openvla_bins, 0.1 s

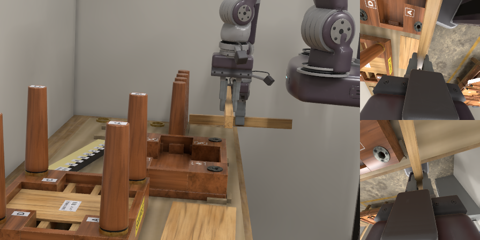R 190 1 1891, -1 98 19, 17 -19 97, 17. L 116 -35 1443, -7 96 26, 100 8 -5, 17. Base. Camera 1391, 6 -97 -22

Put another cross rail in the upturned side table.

123 129 110 129 103 124 0 128 128 128 128 128 128 0 128 128 128
